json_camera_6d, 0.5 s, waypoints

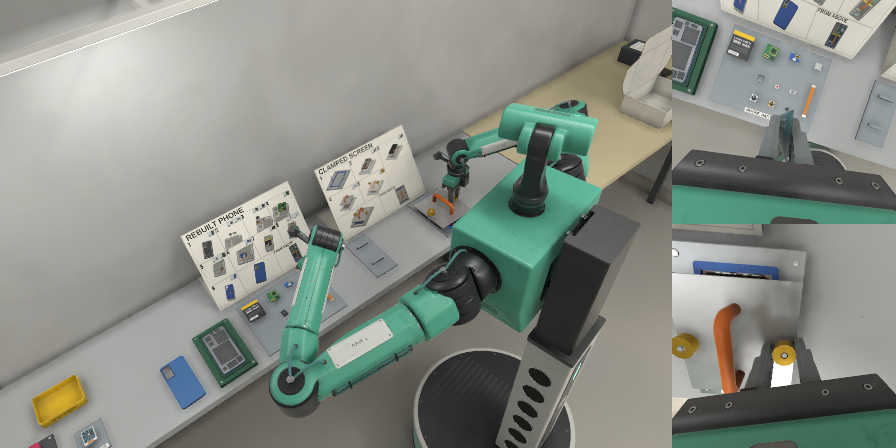R 437 -101 1891, 9 70 71, 64 -59 49, 27. L -70 137 1456, -21 45 87, 71 -55 45, 11. Base. Camera 1357, -9 -70 -71
{"right": {"position": [0.437, -0.101, 1.891], "rotation": [-0.762, -0.410, 0.501, 0.641, -0.587, 0.495], "gripper": 0.027}, "left": {"position": [-0.070, 0.137, 1.456], "rotation": [-0.677, -0.706, 0.206, 0.706, -0.546, 0.451], "gripper": 0.011}, "base": [0.000, 0.000, 0.000]}

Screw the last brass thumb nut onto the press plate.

{"right": {"position": [0.440, -0.099, 1.890], "rotation": [0.221, -0.708, 0.671, 0.970, 0.089, -0.226], "gripper": 0.000}, "left": {"position": [-0.069, 0.136, 1.455], "rotation": [-0.678, -0.706, 0.205, 0.706, -0.547, 0.450], "gripper": 0.010}, "base": [0.000, 0.000, 0.000]}
